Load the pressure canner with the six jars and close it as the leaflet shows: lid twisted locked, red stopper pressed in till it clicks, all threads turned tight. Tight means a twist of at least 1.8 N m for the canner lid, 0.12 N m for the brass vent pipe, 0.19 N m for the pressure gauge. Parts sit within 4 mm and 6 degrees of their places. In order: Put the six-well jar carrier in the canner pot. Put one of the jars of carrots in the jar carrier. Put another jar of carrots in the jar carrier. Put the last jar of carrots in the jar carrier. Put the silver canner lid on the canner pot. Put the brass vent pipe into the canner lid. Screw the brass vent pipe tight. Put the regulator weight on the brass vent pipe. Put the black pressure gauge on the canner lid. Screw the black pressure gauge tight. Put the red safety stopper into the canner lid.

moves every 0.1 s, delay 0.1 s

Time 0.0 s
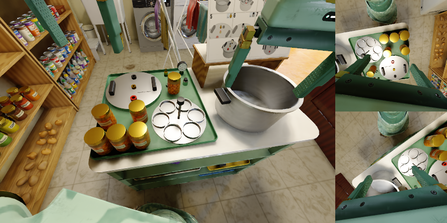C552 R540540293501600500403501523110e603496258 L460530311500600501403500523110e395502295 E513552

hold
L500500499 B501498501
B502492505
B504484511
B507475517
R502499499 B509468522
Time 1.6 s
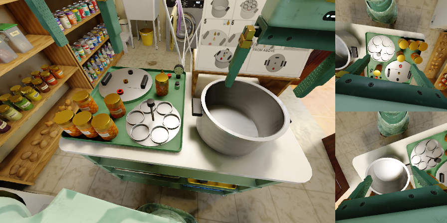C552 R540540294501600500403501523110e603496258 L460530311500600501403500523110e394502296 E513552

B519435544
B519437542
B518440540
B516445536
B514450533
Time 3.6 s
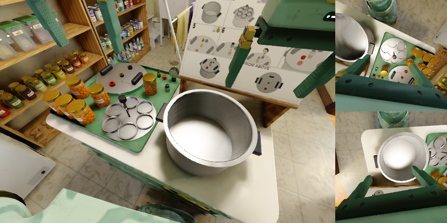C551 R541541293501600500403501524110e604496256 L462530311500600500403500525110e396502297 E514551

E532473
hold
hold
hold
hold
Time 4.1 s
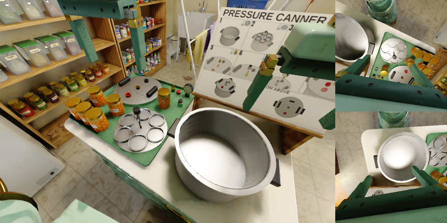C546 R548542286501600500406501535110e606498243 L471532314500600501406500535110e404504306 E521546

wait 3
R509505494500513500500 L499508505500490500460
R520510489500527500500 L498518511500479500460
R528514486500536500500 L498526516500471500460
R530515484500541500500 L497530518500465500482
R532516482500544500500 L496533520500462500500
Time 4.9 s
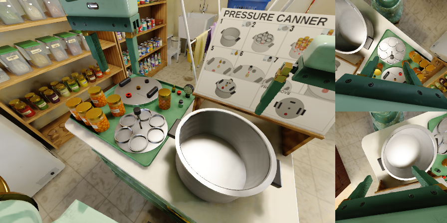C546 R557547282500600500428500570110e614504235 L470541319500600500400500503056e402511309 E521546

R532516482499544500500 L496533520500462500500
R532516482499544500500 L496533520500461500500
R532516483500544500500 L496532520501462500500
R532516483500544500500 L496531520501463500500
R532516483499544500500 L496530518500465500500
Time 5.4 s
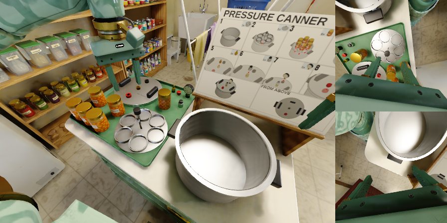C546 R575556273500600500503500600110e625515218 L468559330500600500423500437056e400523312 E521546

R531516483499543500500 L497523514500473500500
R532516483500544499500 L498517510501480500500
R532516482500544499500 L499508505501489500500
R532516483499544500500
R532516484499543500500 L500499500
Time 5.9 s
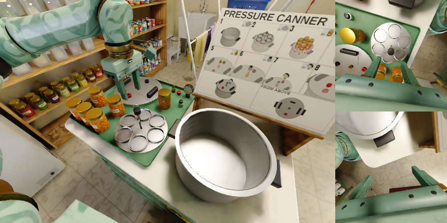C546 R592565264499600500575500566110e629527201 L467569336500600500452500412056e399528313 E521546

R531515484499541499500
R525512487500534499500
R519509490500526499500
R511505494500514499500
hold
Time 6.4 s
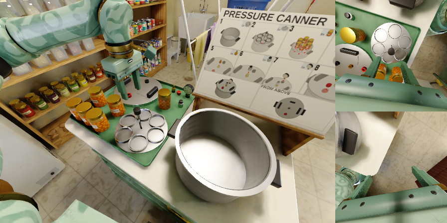C546 R606572257499600501600500509110e629535189 L467568336500600500452500412056e399528313 E521546

hold
R499499500500500500500
hold
hold
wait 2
L500513500
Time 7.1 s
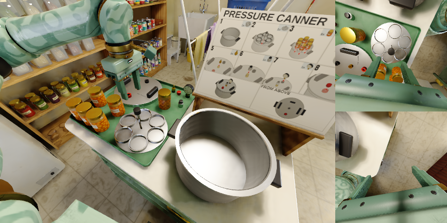C546 R606572257500600501600500508110e629535189 L467568336500600500452500412056e399528313 E521546

L501526500
R500500500 L501535500
L501537499
L500535499500500500500
L500532499
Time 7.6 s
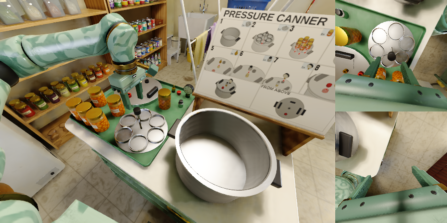C546 R606572257500600501600500508110e629535189 L468584336500600500452500412056e398537314 E521546

L500527499
L500521500
L500512500
hold
hold
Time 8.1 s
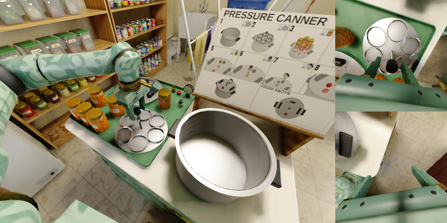C546 R606572257500600501600500508110e629535189 L468595336500600500452500412056e398541314 E521546

hold
hold
L500499500500500500460
L500499499500500500460
L500499499500500500460
hold
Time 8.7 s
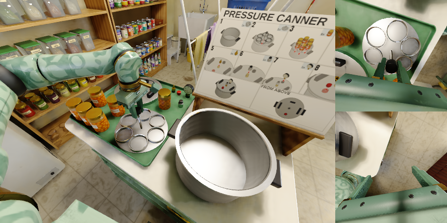C546 R606572257500600501600500508110e629535189 L468595336500600500452500412027e398541314 E521546

L499497500
L499487500
L500473499
L501460499
L501452499
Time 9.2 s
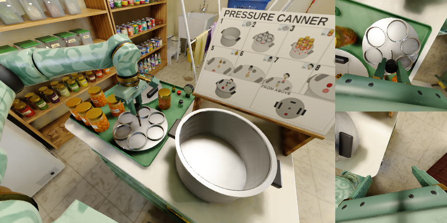C546 R606572257500600500600500508110e629535189 L468586336499600499452499413027e399536314 E521546

L501448500
L500445500
L500445499
L502445498501501499500
L510449494
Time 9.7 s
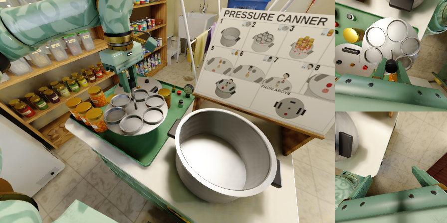C546 R606572257500600500600500508110e629535189 L468558336499600499451499413028e402522313 E521546

L520457489
L533475483
L542492478e534498514
L546501475e540503516
L546502474e542501513
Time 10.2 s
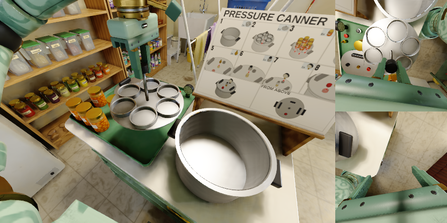C546 R606572257500600500600500508110e629535189 L486547326500600500451500413028e417516318 E521546

L546501473
L546501473500501500500
L546502475
L546502475
L546502474
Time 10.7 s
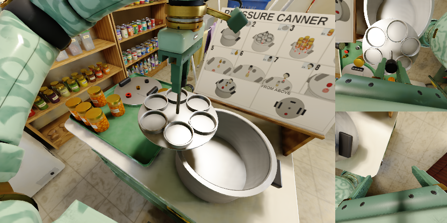C546 R606572257500600500600500508110e629535189 L510549312500600500451500413028e441515321 E521546

L544502476
L535501481
L525500486
L513499492e515502497
hold
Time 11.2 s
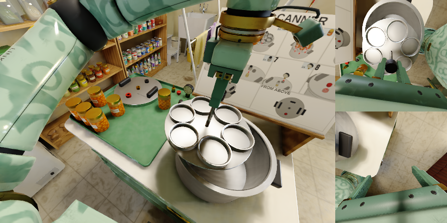C546 R606572257500600500600500508110e629535189 L527550303500600500451500413027e458515319 E521546

hold
hold
L511500494499499501500
L522502488499498501500
L526505486500498500500
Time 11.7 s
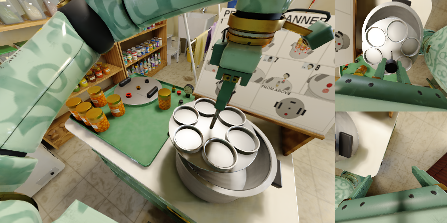C546 R606572257500600500600500508110e629535189 L531551301499600499452498412028e464516317 E521546

L522508487500498500500
L512512492
L503517497
L499519500
L499522500
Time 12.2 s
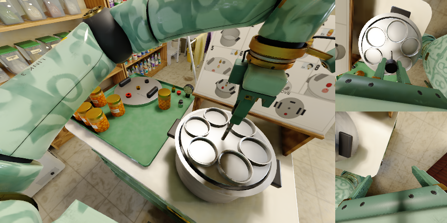C546 R606572257500600500600500508110e629535189 L537559298500600499453499412027e469521317 E521546

L499529500e500526506
L499538499e500532506
L499544499e498533505
L499545499e499531503
L499538499e498526502
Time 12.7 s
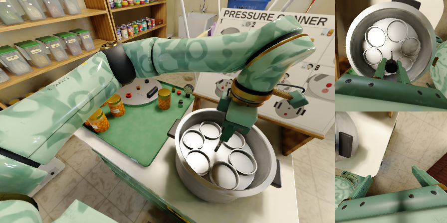C546 R606572257500600501600500508110e629535189 L537581298500600499453499412028e469538320 E521546

L499529499e498519501
L499520500e499513500
L499515499e499510500
L499512499500499500500e499508500
L499511499
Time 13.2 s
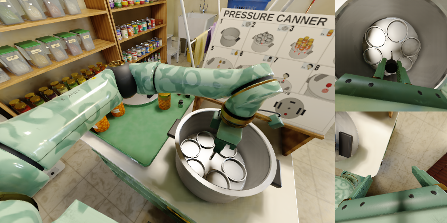C546 R606572257500600500600500508110e629535189 L537593298500600499454499411028e468546320 E521546

L499506500
hold
hold
L500498500500500500500
hold
hold
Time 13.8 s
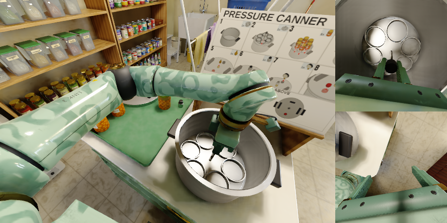C546 R606572257500600500600500508110e629535189 L537595298501600500454500411028e468547320 E521546

hold
L499500499500500500529
hold
hold
L500499500
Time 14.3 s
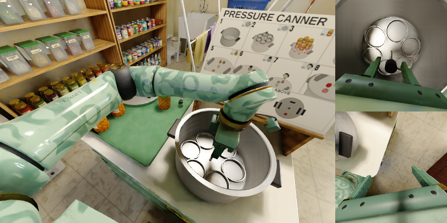C546 R606572257500600501600500508110e629535190 L537595298501600500454500411056e468547320 E521546

hold
L500489499499500501500
L500475499
L499460499500498500500
L498452501501496499500
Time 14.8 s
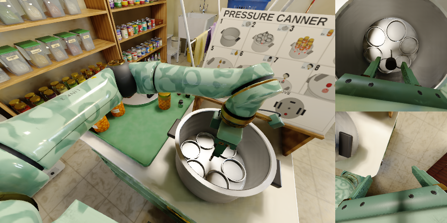C546 R606572257500600500600500508110e629535189 L537588298500600499454499411056e468540320 E521546

L486460510501494499500
L471477521500493500500e471489509
L461490530500493501500e461497511
L458500533500493501500
L457503533500493500500
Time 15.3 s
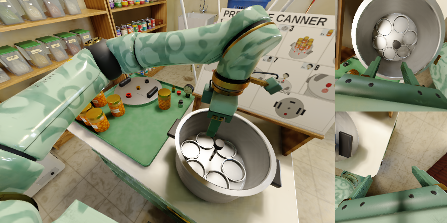C546 R606572257500600501600500508110e629535189 L525574308501600500465500406056e453533324 E521546

L456504533500494500500
L456504534500494501500
L457504534500493501500
L462506537500493501500
L467508541500493501500e472505497
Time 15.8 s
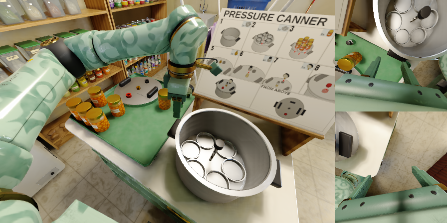C546 R606572257500600501600500508110e629535189 L503576326501600500477500403056e429534324 E521546

L475510546500493501500
L484511549500493500500
L492512551501493500500
L499514551501493501500
L503515552501493501500
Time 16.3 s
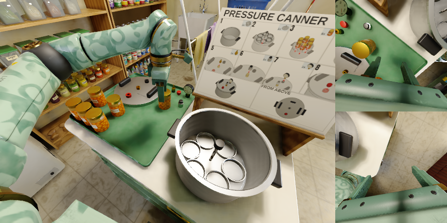C546 R606572257500600501600500508110e629535189 L493581352500600499490499401056e428536324 E521546

L504515551501494500500
L503512541501495500500
L502509531501496500500
L502505518
L502502507
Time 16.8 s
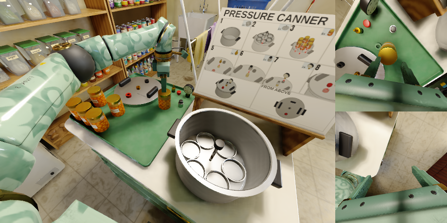C546 R606572257500600501600500508110e629535189 L494588373500600499499499400056e441537325 E521546

hold
hold
hold
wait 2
L500499499
hold
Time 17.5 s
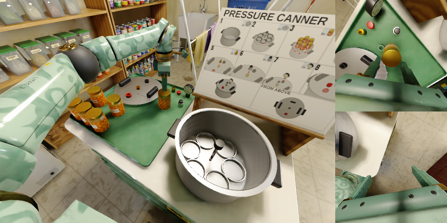C546 R606572257500600500600500508110e629535189 L495588374500600500499500400056e441537325 E521546

hold
L499507499501500500526
L499515499
L499520499
L499519499
L499517498
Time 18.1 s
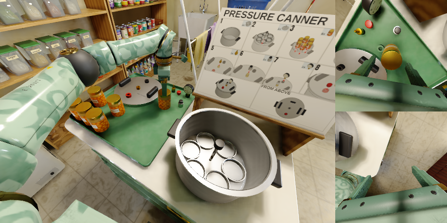C546 R606572257500600500600500508110e629535189 L494595374500600500499500400082e440542325 E521546

L499514499500499499500
L499509499
hold
hold
L500499500
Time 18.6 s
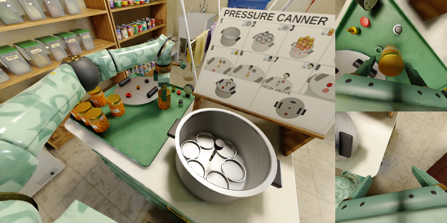C546 R606572257500600501600500508110e629535189 L494600373500600500500500400082e439544325 E521546

hold
hold
L500499499500500500460
L500499499500500500460
L499499500500500500460
L499500500500500500490
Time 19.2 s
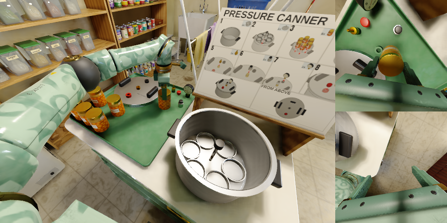C546 R606572257500600501600500508110e629535189 L494600373500600500500500400062e439544325 E521546

L499498500501500500490
L500487499500500500490
L500474499500500500500
L501461499
L500454499e503478499
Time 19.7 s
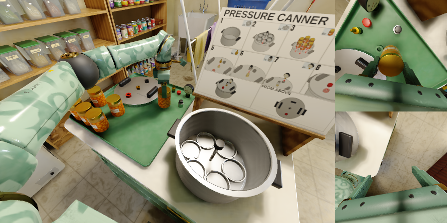C546 R606572257500600500600500508110e629535189 L494593373500600500500500400062e439539325 E521546

L500450498
L499449495
L497452485
L495457473
L492470462
